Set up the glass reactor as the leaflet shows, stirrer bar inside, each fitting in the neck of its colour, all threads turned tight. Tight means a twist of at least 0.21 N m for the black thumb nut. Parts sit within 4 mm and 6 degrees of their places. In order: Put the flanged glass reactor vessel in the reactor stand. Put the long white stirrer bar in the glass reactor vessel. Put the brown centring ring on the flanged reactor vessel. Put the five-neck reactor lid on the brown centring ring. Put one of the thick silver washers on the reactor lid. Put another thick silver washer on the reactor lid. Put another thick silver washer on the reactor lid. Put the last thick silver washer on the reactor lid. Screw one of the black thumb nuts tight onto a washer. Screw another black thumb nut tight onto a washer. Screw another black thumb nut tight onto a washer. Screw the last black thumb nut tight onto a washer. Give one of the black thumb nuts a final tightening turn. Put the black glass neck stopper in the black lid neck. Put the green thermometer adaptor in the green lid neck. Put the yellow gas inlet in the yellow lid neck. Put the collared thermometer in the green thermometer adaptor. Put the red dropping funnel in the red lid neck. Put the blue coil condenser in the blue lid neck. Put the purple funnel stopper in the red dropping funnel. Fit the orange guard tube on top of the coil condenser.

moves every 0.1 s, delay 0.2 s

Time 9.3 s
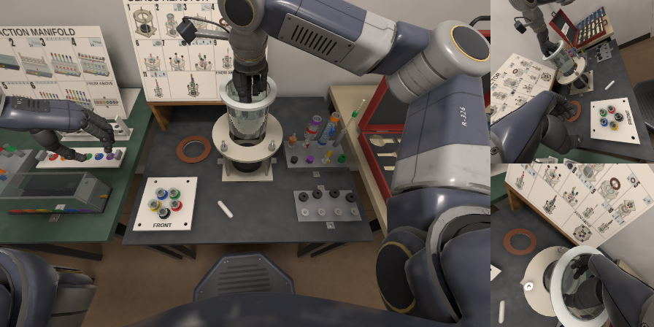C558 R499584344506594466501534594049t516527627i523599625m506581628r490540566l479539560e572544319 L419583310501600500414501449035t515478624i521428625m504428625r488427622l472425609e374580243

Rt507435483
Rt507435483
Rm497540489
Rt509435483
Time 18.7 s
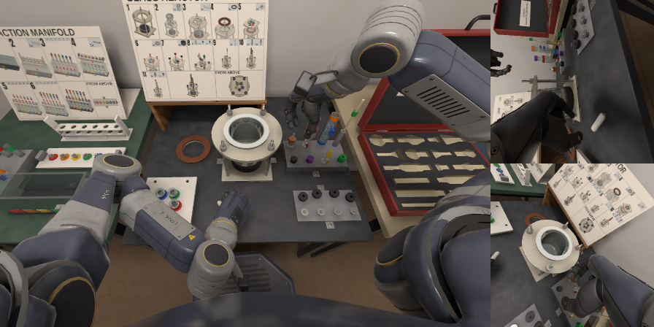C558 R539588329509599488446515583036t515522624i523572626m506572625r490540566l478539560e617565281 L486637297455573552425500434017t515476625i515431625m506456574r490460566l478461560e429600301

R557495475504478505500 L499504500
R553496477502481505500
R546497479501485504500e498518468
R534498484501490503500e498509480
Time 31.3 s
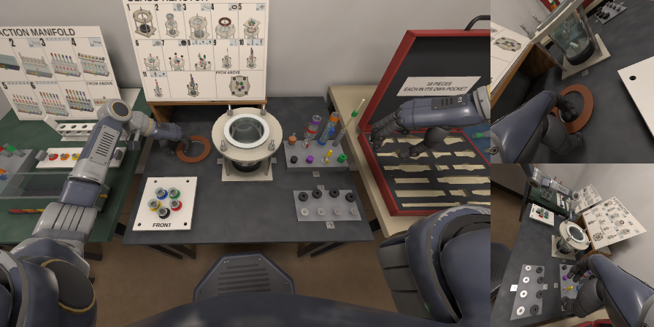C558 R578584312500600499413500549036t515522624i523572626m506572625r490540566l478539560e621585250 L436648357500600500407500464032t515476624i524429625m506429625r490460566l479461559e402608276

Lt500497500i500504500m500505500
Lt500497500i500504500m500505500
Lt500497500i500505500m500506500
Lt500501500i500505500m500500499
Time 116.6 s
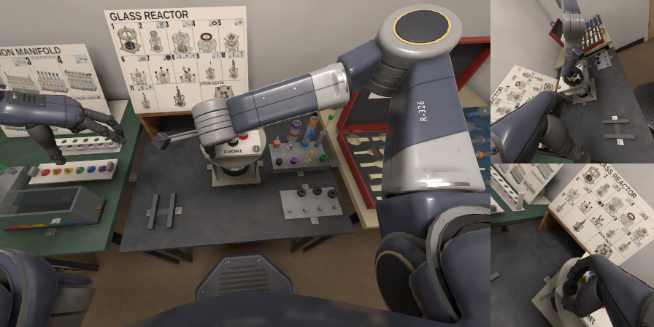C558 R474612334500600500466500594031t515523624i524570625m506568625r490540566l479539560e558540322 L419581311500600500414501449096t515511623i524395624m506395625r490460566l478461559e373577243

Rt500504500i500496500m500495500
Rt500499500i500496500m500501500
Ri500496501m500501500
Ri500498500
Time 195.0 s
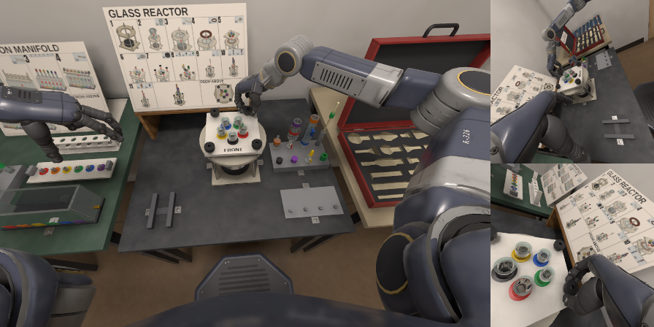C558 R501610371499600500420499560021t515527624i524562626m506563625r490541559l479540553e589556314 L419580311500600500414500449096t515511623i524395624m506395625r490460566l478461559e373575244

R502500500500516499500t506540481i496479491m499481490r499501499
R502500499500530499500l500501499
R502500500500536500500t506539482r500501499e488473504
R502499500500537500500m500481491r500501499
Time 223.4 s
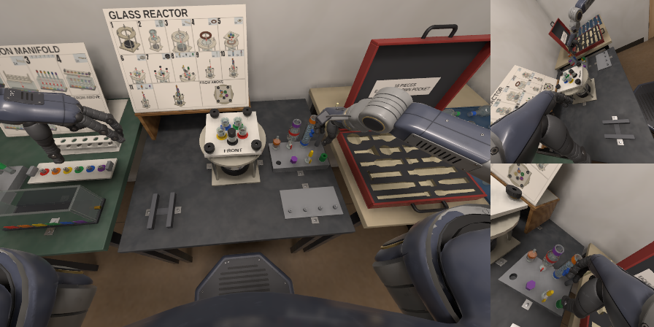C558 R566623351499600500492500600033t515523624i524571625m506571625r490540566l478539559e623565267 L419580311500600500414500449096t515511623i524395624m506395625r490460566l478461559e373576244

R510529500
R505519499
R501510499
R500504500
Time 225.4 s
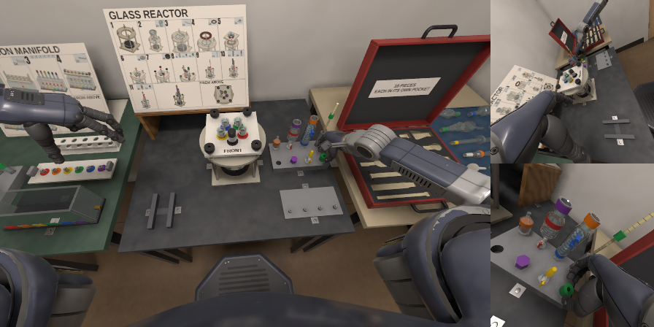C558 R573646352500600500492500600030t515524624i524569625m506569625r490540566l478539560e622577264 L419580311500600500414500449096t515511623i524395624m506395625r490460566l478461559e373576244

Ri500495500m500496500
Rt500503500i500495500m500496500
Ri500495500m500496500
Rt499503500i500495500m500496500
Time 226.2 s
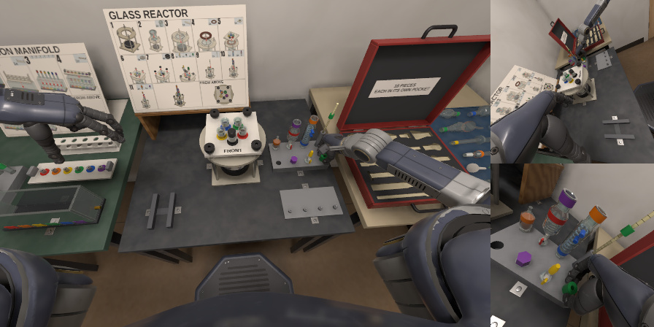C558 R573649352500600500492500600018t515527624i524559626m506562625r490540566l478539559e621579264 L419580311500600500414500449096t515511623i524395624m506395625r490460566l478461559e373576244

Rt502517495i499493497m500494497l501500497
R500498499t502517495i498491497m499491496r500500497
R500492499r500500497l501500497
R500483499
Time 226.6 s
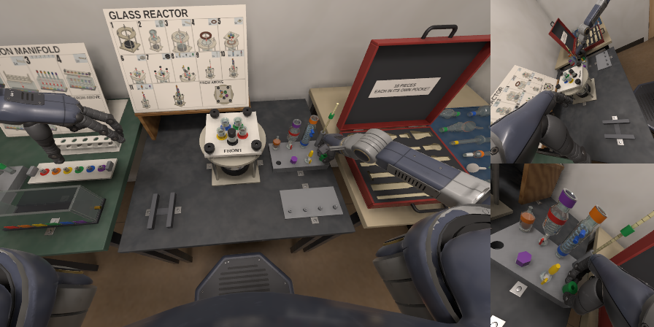C558 R573649352500600500492500600015t515531624i524559625m507562625r490540563l479539557e621579264 L419580311500600500414500449096t515511623i524395624m506395625r490460566l478461559e373576244

R499474499i499491497r500500497l500501498
R498468499m500492497l500500498e504477504
R491461500e503473509
R482455501r500501498l500501498e500473515
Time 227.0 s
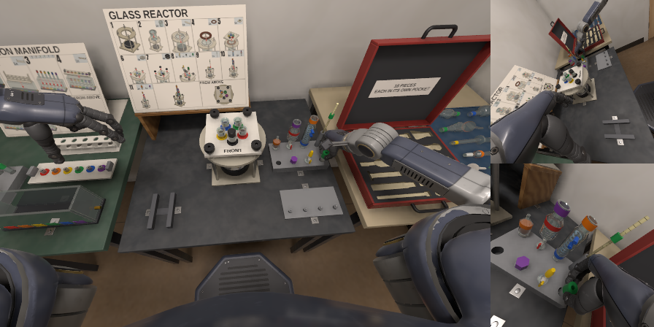C558 R572640352500600500492500600015t515530624i524559625m506561625r490540560l479540554e623572265 L419580311500600500414500449096t515511623i524395624m506395625r490460566l478461559e373576244

R472452502
R463452503
R456456503r500501499l500501499e487476538 Le500499501
R452459503e482475542
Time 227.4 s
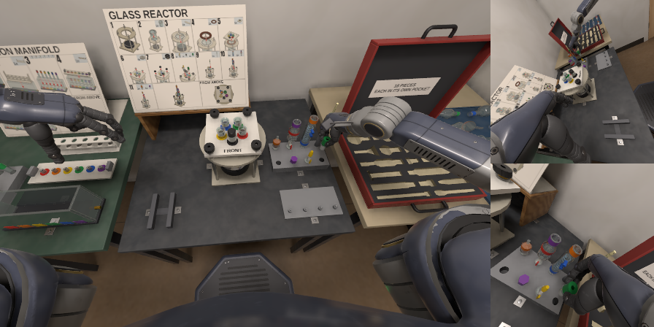C558 R565622353500600501492499600015t515530624i524558625m506561625r490541558l479540552e622564270 L419580311500600500414500449096t515511623i524395624m506395625r490460566l478461559e373576244

R449462503e475477545
R447466503r499501499l500501499e470478545
R445469504e464477544
R443471504e458479543
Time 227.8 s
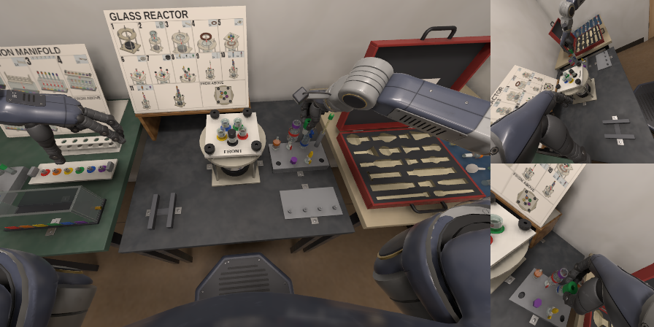C558 R544604354500600500492500600015t515530624i524558625m506561625r490541557l478541551e615553288 L419581311500600500414500449096t515511623i524395624m506395625r490460566l478461559e373576244

R442476504e453483540
R443480504e450486535
R447487503e452489528
R453495502
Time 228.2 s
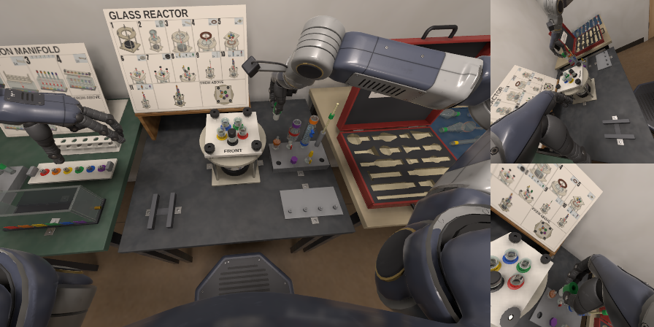C558 R515591357500600500492500600013t516531624i524557625m506561625r490542556l478542551e591542311 L419581311500600500414500449096t515511623i524395624m506395625r490460566l478461559e373576244

R464505502
R476512501
R488512500
R497509500
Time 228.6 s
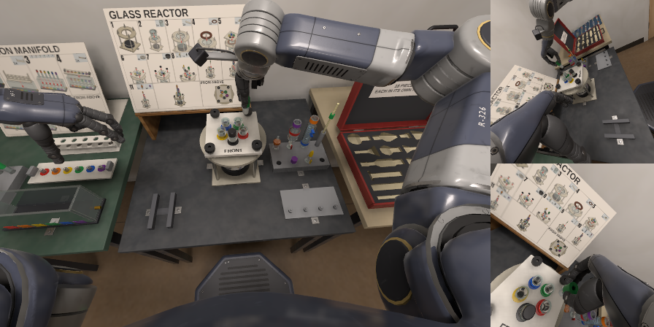C558 R497589358500600500492500600013t516531624i524557625m506561625r490542556l478542551e578541317 L419580311500600500414500449096t515511623i524395624m506395625r490460566l478461559e373576244

R501505499
Rt500515496i498494498m500491496r500501500
hold
hold
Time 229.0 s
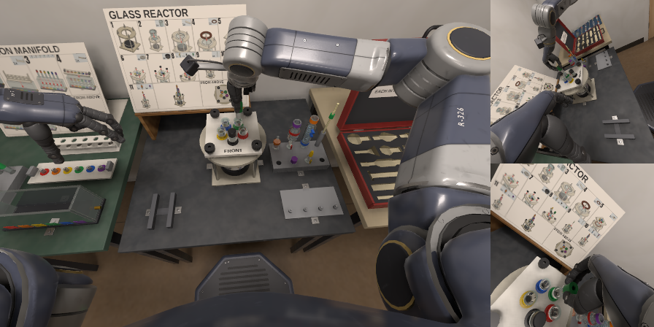C558 R493594358500600500492500600013t516531624i524557625m506561625r490542556l478542551e574544319 L419580310500600500414500449096t515511623i524395624m506395625r490460566l478461559e373576243

hold
hold
R502500499
hold
hold
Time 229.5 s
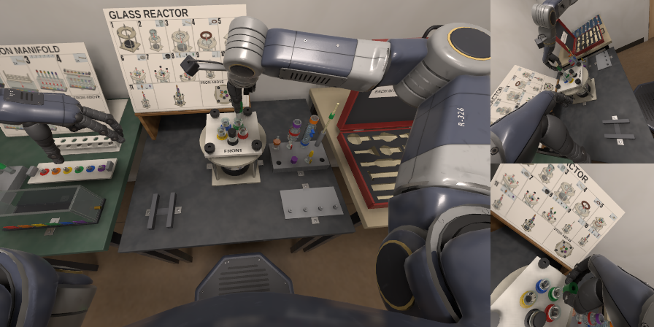C558 R494594358500600500492500600014t516531624i523558625m506561625r490543556l478542551e574544319 L419580311500600500414500449096t515511623i524395624m506395625r490460566l478461559e373576244

hold
R499501499
R497504499501500499500
R498507499t499515495e497499501
R500510499
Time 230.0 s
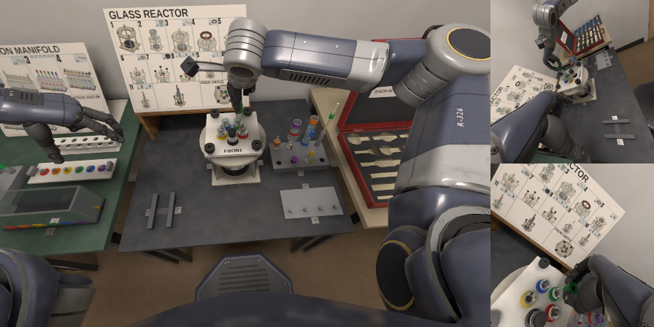C558 R493595358501600501492499600014t516531624i523558625m506561625r490543556l478542551e573544319 L419580311500600500414500449096t515511623i524395624m506395625r490460566l478461559e373576244

R501512498
R502512498
R502511499
R501509499
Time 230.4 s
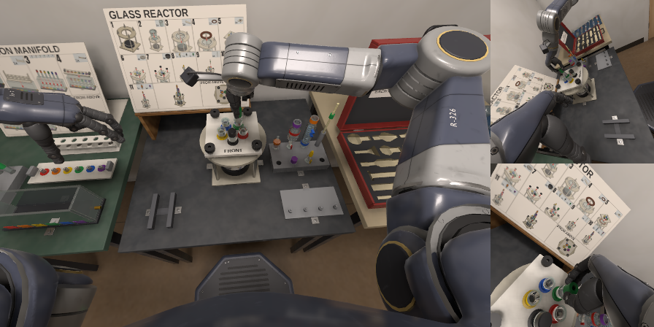C558 R493600358501600501492499600014t515531624i523557625m506562625r490543556l478542551e573546320 L419580311500600500414500449096t515511623i524395624m506395625r490460566l478461559e373576244

R500505499
R501501499
hold
hold
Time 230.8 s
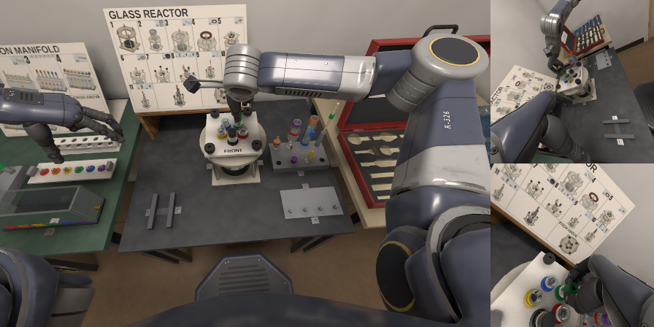C558 R493603358501600501492499600014t515531624i523557625m506562625r490543556l478542551e573547320 L419580310500600500414500449096t515511623i524395624m506395625r490460566l478461559e373576243

R501499499t500512497i500496499m500492497
R501498499t500504499i500499500m500497499
Rt500499500i500501500m500501500
R501497499t500498500i499502500m500502500
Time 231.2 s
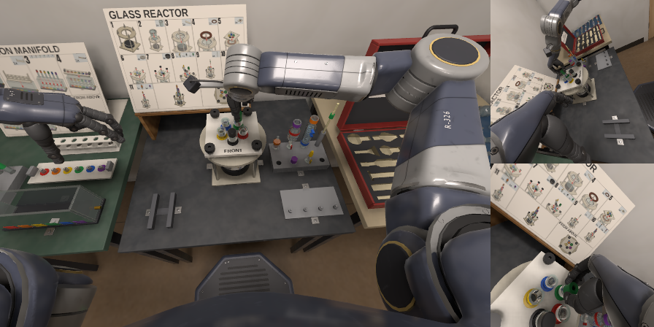C558 R493602358501600501492499600014t515530624i524557625m506562625r490543556l478542551e573547320 L419580310500600500414500449096t515511623i524395624m506395625r490460566l478461559e373576243

R501491499t500497500i499503500m500503500
R502484499500499500500t500501500i500500499m500499500
R505478499500495500500t500497500i500503500m500503500e507487495
R511476498500491499500t500499500i500507500r500500503l500499501e516488492
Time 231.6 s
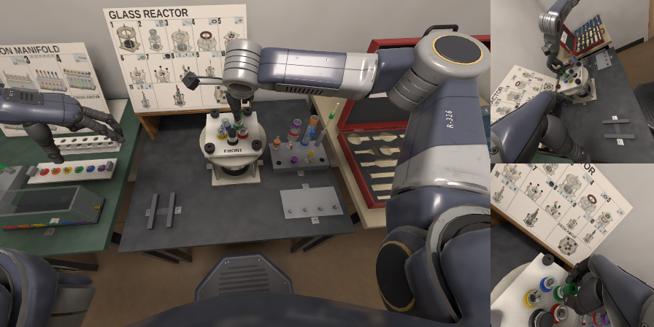C558 R493600358501600501492499600020t514528624i523560625m506565626r490543556l478542551e573547320 L419580310500600500414500449096t515511623i524395624m506395625r490460566l478461559e373576243

R525482496501484498500r500499504l501498505e532496486
R539492494501477497500i500505500r500498507l500498504e548505478
R549504493501470497500i501502500l501498506e558518469
R553513493501464496500r500500503e559523461
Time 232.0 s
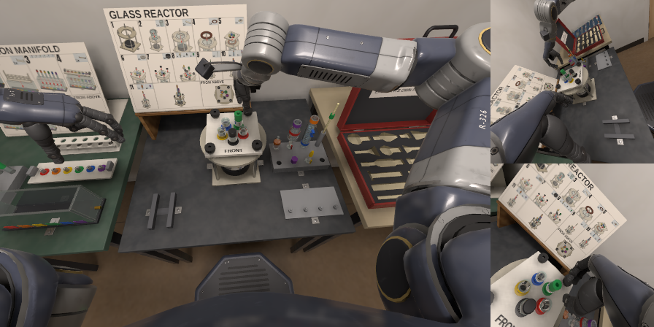C558 R503591357504600503468499595025t514527624i523567625m506567626r490542560l478540554e588543313 L419581311501600500414501449096t515511623i524395624m506395625r490460566l478461559e373576244

R550517493502463496500r500500502l501499504e550523459
R544518493503465497500t501500500r500500502e536528464
R540520494504466497500e528534468
R539522495504465497500e519538473
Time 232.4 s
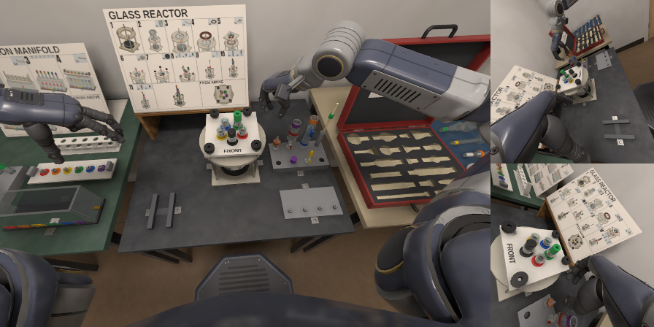C558 R522597355507599508428499569026t514527624i524567625m506567626r490541564l479539559e605551300 L419580311500600500414500449096t515511623i524395624m506395625r490460566l478461559e373576244

R540524495504464498500r500499501e510546478
R542529494505463498500e502554481
R544533493505461499500e497545486
R540535494505464499500e496528491
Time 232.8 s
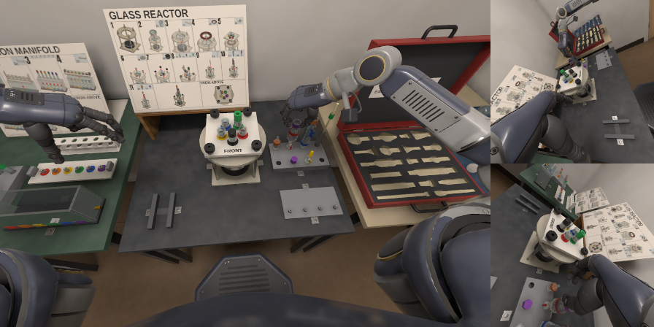C558 R542609353502598518401499515026t515527624i524567625m506567626r490540566l479539559e615575284 L419580311500600500414500449096t515511623i524395624m506395625r490460566l478461559e373576244

R534536495504469499500e496516497
R525533496503476499500e495511501
R516527497502482500500e495508503
R509519498501489500500
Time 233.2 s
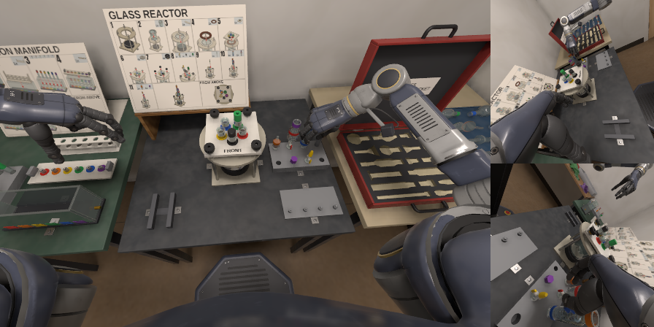C558 R556623351493597523404499472026t515527624i524567625m506567626r490540566l479539559e614583281 L419580311500600500414500449096t515511623i524395624m506395625r490460566l478461559e373576244

R504511499501494499500
R501505499
R500502499
R500501499500500500500
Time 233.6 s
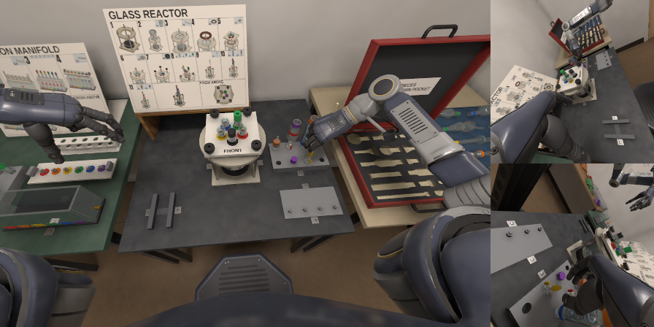C558 R559631351489597524409500458026t515527624i524567625m506567626r490540566l479539559e612587282 L419580311500600500414500449096t515511623i524395624m506395625r490460566l478461559e373576244

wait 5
R500499499
hold
hold
R499505499
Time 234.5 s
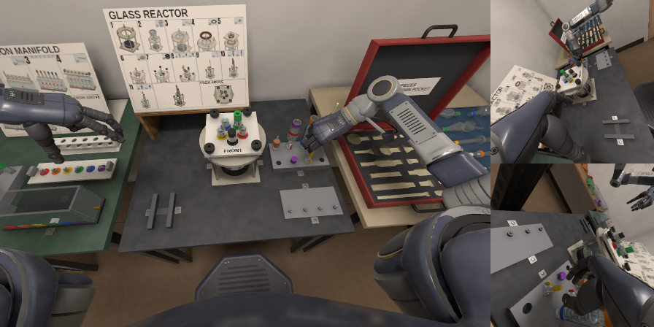C558 R559631351489597523409500458026t515527624i524567625m506567626r490540566l479539559e612587282 L419580311500600500414500449096t515511623i524395624m506395625r490460566l478461559e373576244

R498511499
R499517499
R500521499m500499500
R500517499t500505499i499498500m500497499r500500499
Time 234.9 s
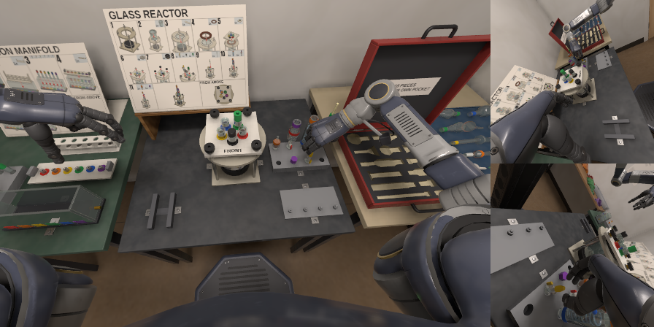C558 R559636351489597523409500458026t515527624i524567625m506567626r490540566l479539559e611589282 L419580311500600500414500449096t515511623i524395624m506395625r490460566l478461559e373576244

R500511499t500503500i500497500m500496500r501500500
R500505499t500504500i500496500m500495500r500500501e500499501
Ri500496500m500496500r500500501
Rt500503500i500496500m500495500
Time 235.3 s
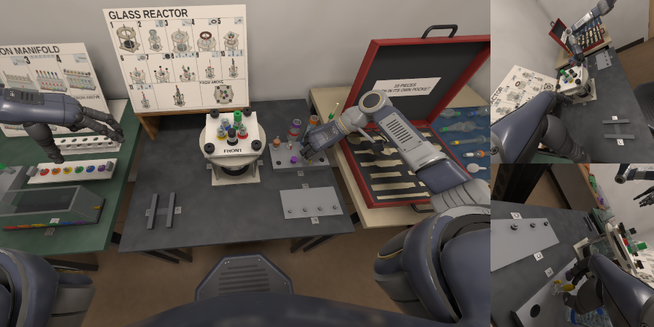C558 R559642351489597523409500458020t515530624i524565625m506564625r490540566l479539559e610592281 L419580311500600500414500449096t515511623i524395624m506395625r490460566l478461559e373576244

Rt500503500i500496500m500495500
Rt500503500i500495500m500495500
Rt500504500i500495500m500495500
Ri500495500m500495500
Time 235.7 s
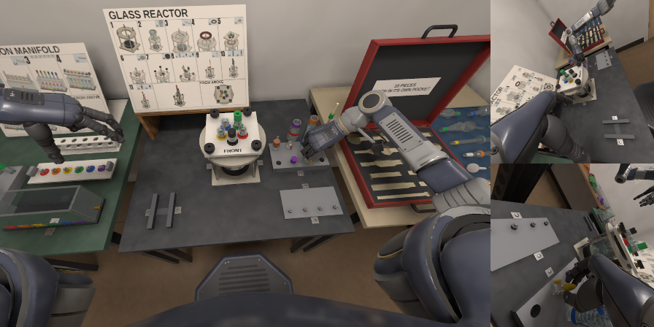C558 R559642351489597523409500458011t515533624i524560625m506558625r490540566l479539559e610591281 L419580311500600500414500449096t515511623i524395624m506395625r490460566l478461559e373576244

Rt500499500i500500499m500495500
Rt500504499i499497499m500499499r500500499
Rt501512496i499495498m500497497r500500497l500501498
Rt501514495i499494498l501500497
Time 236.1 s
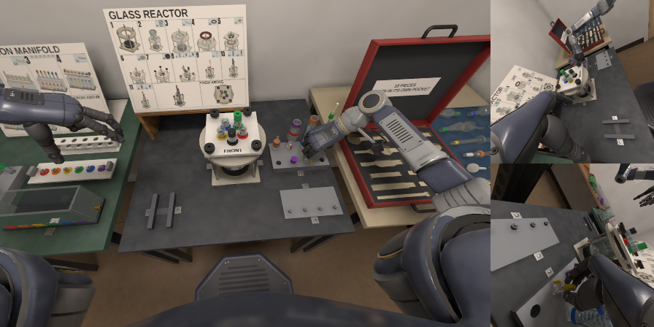C558 R559642351489597523409500458008t515533625i524558625m506552626r490540566l479539559e610591281 L419580311500600500414500449096t515511623i524395624m506395625r490460566l478461559e373576244

R500498499t501512496r500500497l501500497
R500492499i498492498m500496499r500500497l501501497
R500484499r500500497l501500497
R500475499500502500500r500500497l500500498
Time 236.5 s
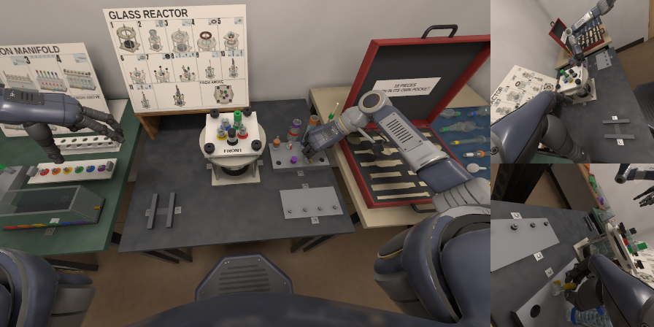C558 R559641351489597523409500458005t515536623i524558625m506553624r490540563l479539556e610591281 L419580311500600500414500449096t515511623i524395624m506395625r490460566l478461559e373576244

R498468500500504500500i498492497r500500497l500500498
R491461499500508500500e507484501
R483455498500512500500t502510497r500501497l500501498e508481501
R472452498500517500500e506481503
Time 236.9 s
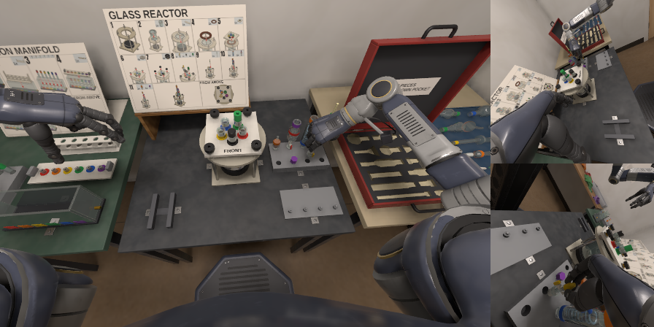C558 R558629351490597524407500462004t515536624i524558626m506552625r490540559l479539553e612588281 L419580311500600500414500449096t515511623i524395624m506395625r490460566l478461559e373576244

R463452498500520500500e503479508
R456455497500523500500t502511497i499491497r499501499l500501499e500476513
R452459497500525500500t502513496m499496498e496473519
R449462497500526501500t502515495i498490496m499496497r499501499e490466526
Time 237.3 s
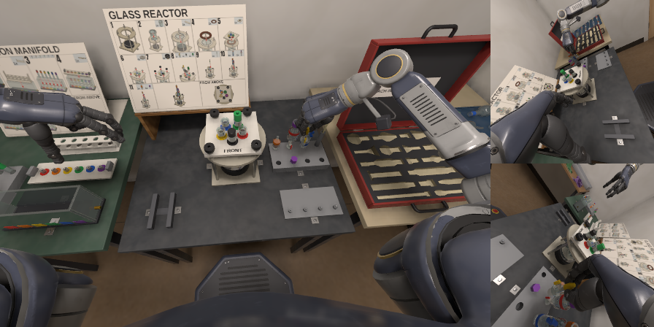C558 R544608350498597526401501489004t515536624i524558626m506552625r490541557l479540552e614579283 L419580311500600500414500449096t515511623i524395624m506395625r490460566l478461559e373576244

R447465497500526501500t502515495i497489496m499495497r500502499l500501500e483459532
R445469497500526501500t503515495i497488495m500496498e475454536 Le500500501
R443472497501526501500i497487495m500497499e463453539
R442475497501525500500e452454539
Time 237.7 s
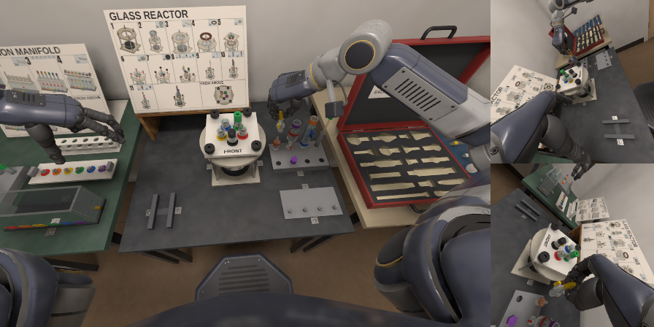C558 R518591349509597524405501533002t514537623i524558626m506550623r490543556l478542551e607558299 L419581311500600500414500449096t515511623i524395624m506395625r490460566l478461559e373576244

R442479497500523501500e443461536
R446487498500520501500e442471529
R453495498500516501500e445479521
R465504497501511501500
